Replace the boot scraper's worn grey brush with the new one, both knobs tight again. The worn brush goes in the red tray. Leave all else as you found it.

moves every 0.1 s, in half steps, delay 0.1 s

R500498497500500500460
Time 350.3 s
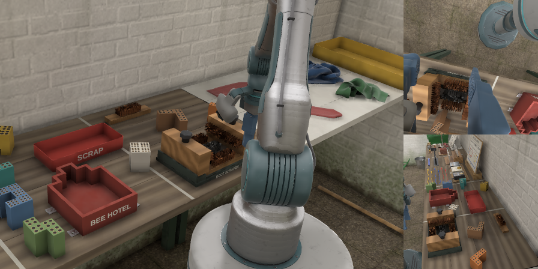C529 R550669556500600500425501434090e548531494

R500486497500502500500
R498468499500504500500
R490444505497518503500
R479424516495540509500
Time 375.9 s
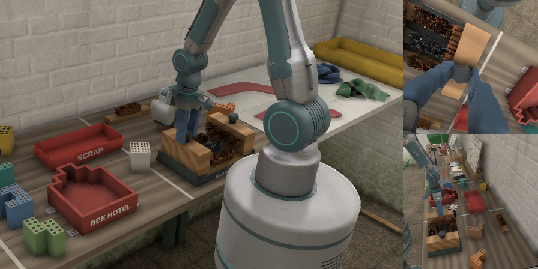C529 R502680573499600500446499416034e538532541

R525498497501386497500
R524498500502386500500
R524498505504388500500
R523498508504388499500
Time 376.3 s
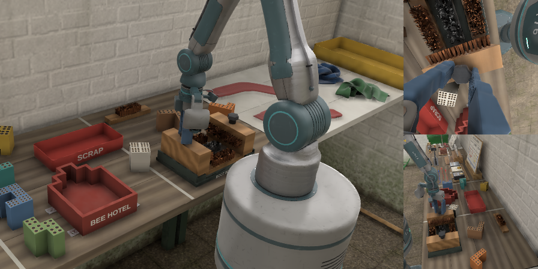C529 R505680572499600498527498404034e539531541

R519498512504386500500
R516496516503386503500
R512496519504386505500
R507496519503388505500
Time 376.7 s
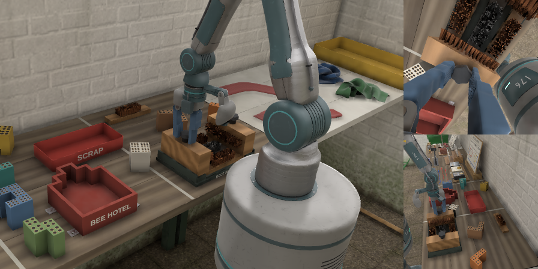C529 R509680574502600498590497456034e540531542

R503496520503388505500
R499496518502386506500
R498496514501412506513
R499496508500456506500
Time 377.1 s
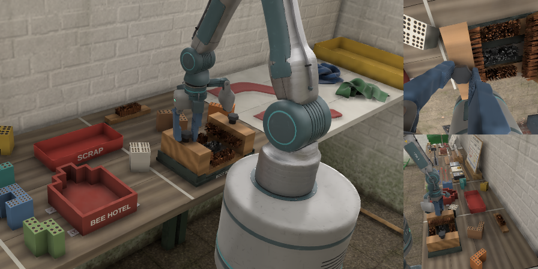C529 R509680578503600500592497538034e540532543

hold
hold
R504498493499528502500
R511498488500576500500
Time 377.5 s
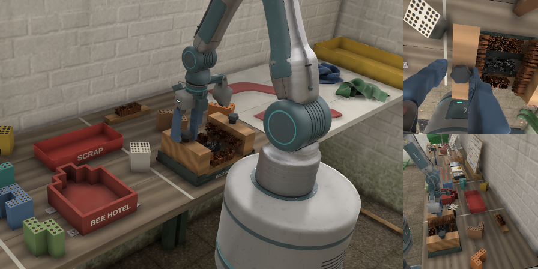C529 R509679579500600501583499555048e541532544

R514496487500584500500
R510496491500546500500
hold
hold
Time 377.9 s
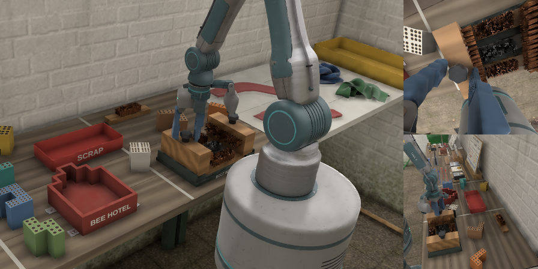C529 R511679577500600500599500513048e542531543

R499498490500548500500
R499498480500600500500
R496496476500620500500
R491496477500620500500
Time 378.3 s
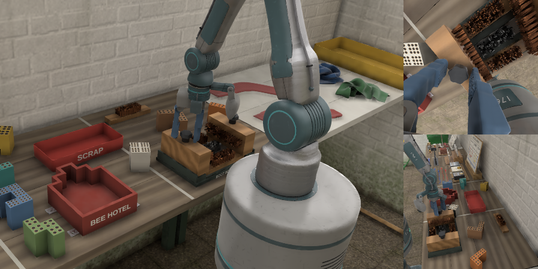C529 R510679575500600500598500478048e542531542

R486498480500620500500
R483498485500622500500
R480498489500622500500
R478498494500622500500
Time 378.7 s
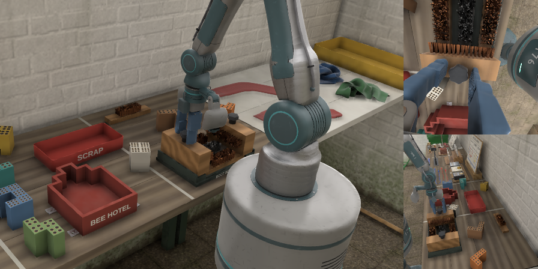C529 R507679571500600500544500410048e541530540

R478498499500622500500
R478496506500620500500
R482496510500620500500
R485496514500622500500
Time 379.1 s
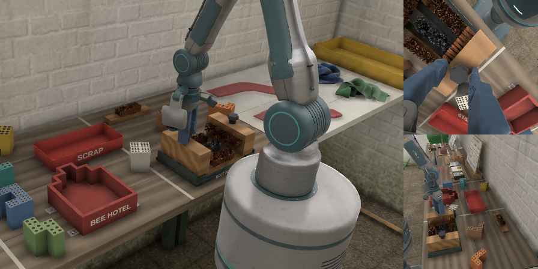C529 R502679571501600500457501410048e538531540

R488496517500622500500
R492498519502620501500
R498498523502620501500
R503496523502620500500
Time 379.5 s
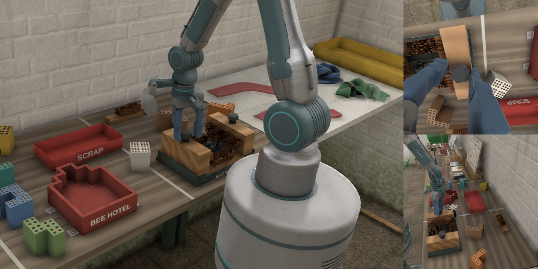C529 R499679575501600500403501477048e536532542

R508496522500620500500
R512498518500620500500
R516498515502622499500
R520496512502622499500
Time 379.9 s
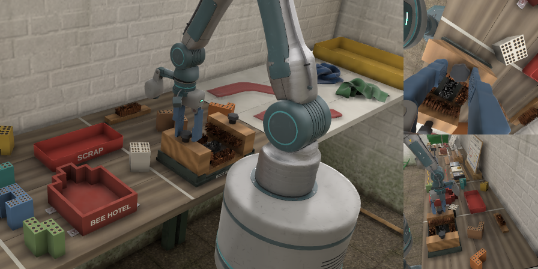C529 R501679580500600499421500562048e537533544

R523496503501620498500
R522498495501612498477
R513498495502570500500
R506498498502526500500
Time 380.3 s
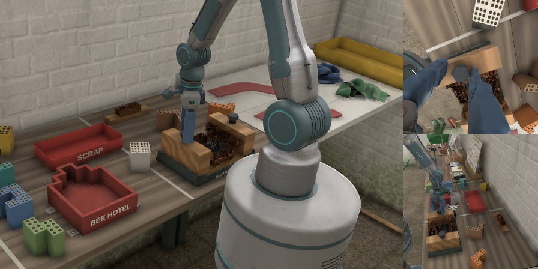C529 R505678581500600500497500600048e539532544

R504496498
R502496498500490500500
R496496498500448500500
R488496495500404500500
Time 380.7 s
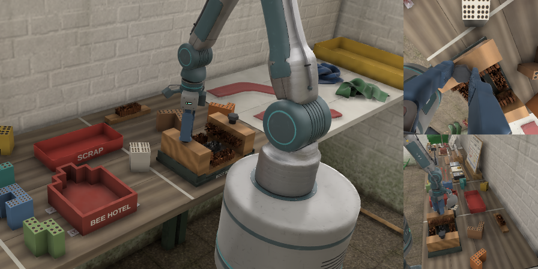C529 R505678581500600501507500600035e540532544

R486496491500382500500
R487496488498378499500
R490496484497376501500
R493496481497376500500
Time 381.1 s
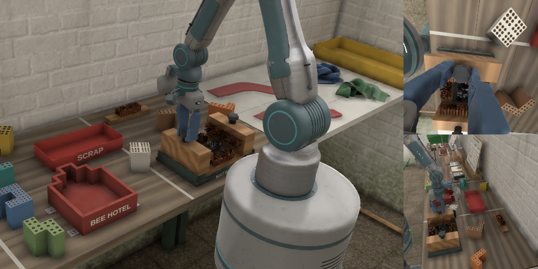C529 R502678580500600501435500576035e538532543

R497496480498378501500
R502496480498378501500
R506496478498378500500
R511496480498378500500
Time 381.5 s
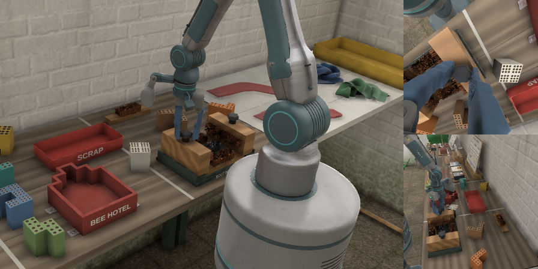C529 R500678576500600501400500496035e538532542

R515496481498378499500
R517496484498378499500
R520496488498378499500
R523498491499378498500
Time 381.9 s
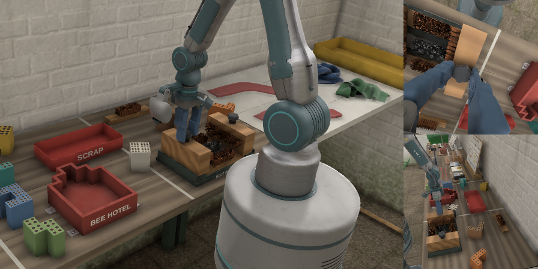C529 R502678573500600500450500413035e539531540

R524498496499378498500
R524498499500378498500
R522498505500378498500
R521498508500378500500
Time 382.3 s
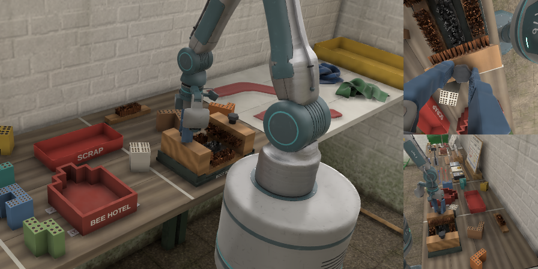C529 R506678572500600500526500403035e541530539

R518498512500378500500
R514498515501378498500
R510498517502380499500
R505496517502380499500
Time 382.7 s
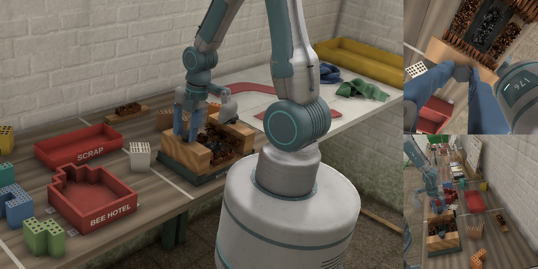C529 R509678574499600499592500460035e542530541

R501496518502378500500
R497496516502386500500
R499496510502428501500
hold
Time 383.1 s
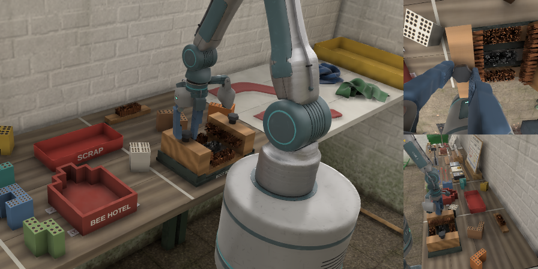C529 R509678578501600499589500545035e542531543

hold
hold
R503498499500500500512
hold
hold
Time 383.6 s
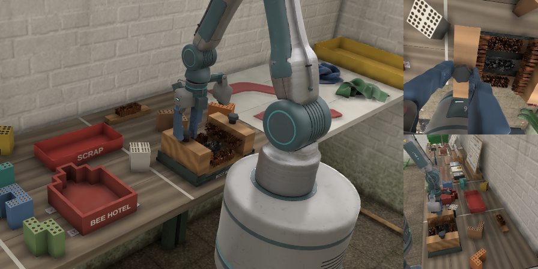C529 R508678579500600500583500556035e541531543

hold
hold
hold
R504496493502528501500
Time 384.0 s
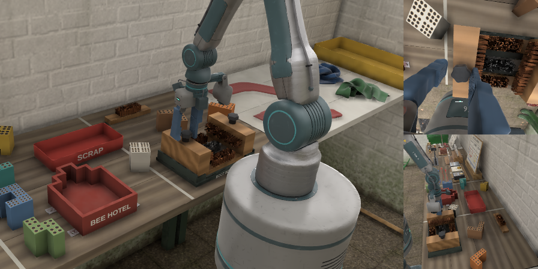C529 R509678579500600500583500555048e542531543

R512496489502576501500
R514498483500608500500
R508500477500620500500
R499498476500622498500
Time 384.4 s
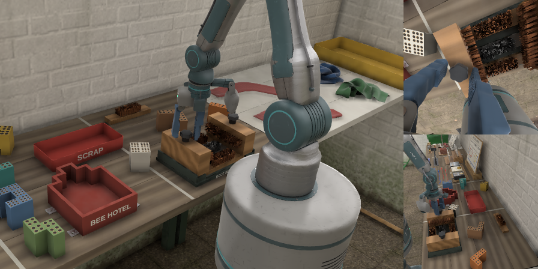C529 R511678576500600500600500501048e543530542

R491498477500622498500
R488498479500620500500
R485498483500620500500
R482498487500622500500
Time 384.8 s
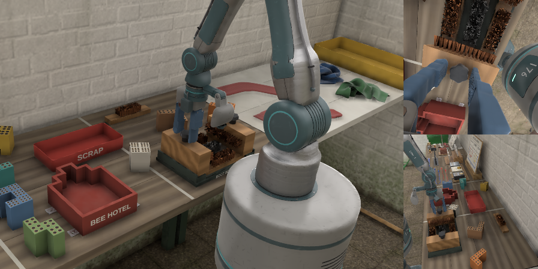C529 R508678572500600501563500422048e542530539

R479498492500622500500
R478498496499620502500
R478498501500620502500
R481498508500622500500
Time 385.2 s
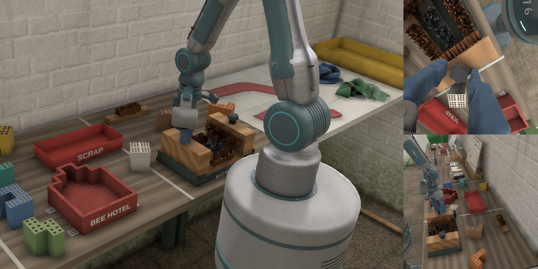C529 R504678571500600500479500402048e540530539

R483498512500622500500
R484496517500620500500
R490498518500620500500
R496498521502622501500
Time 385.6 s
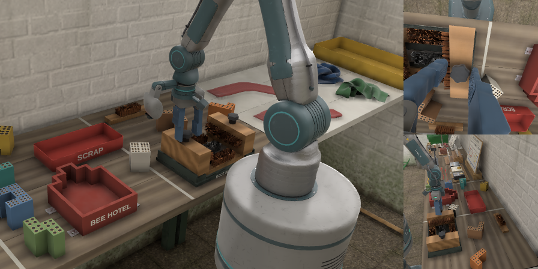C529 R500678574501600499406500466048e537532541

R501498522502622501500
R503496523502620500500
R508498521500620500500
R516498516500620500500
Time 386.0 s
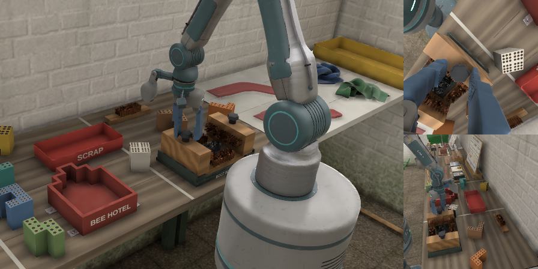C529 R500678579500600500410500543048e537532543

R521498508502620499500
R520498503501594499477
R510498499500546500500
R503498497500512500500
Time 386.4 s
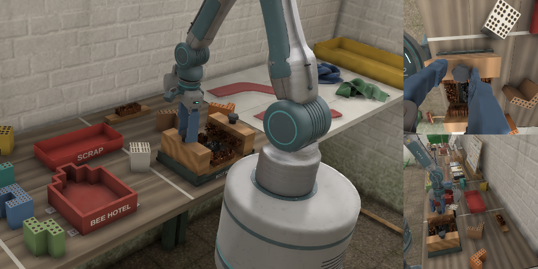C529 R503678581500600500464500593047e539532544

hold
hold
hold
R499498497500472500500
R493498491500424500500
